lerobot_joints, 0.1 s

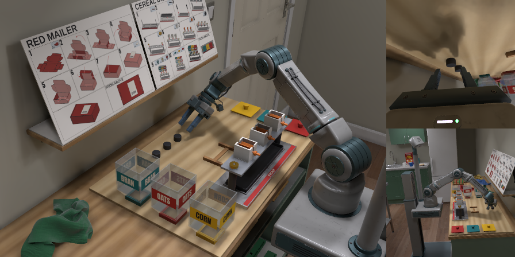R joints 17 54 -7 77 59 65 56, 696 -76 67, 26 66 -70, -93 37 0, 50. Torso joints 481. Base. Camera -115 1111 967, 46 -71 -54, -82 -57 4
{"j1.pos": 16.8, "j2.pos": 54.1, "j3.pos": -7.3, "j4.pos": 77.0, "j5.pos": 59.0, "j6.pos": 65.2, "j7.pos": 56.3, "grip.pos": 45, "t1.pos": 481.3, "forward.pos": 0.0, "left.pos": 0.0, "turn_left.pos": 0.0}

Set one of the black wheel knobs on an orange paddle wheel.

{"j1.pos": 16.5, "j2.pos": 54.4, "j3.pos": -7.2, "j4.pos": 77.1, "j5.pos": 59.2, "j6.pos": 64.8, "j7.pos": 56.1, "grip.pos": 45, "t1.pos": 481.2, "forward.pos": -0.1, "left.pos": 0.0, "turn_left.pos": 0.0}
